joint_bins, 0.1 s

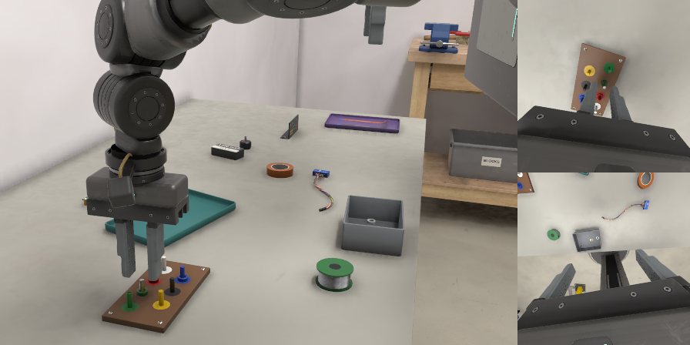R joints 127 3 -86 126 -70 33 -140, 317 -12 312, 0 0 -100, 0 -100 0, 110. L joints 95 29 -118 76 -66 10 42, 600 305 46, 0 0 -100, 99 -10 0, 24. Torso joints 717. Camera 391 913 393, 10 -94 -33, -99 -12 2

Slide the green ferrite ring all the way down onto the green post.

128 128 128 128 128 128 128 255 126 127 128 126 130 127 127 56 128
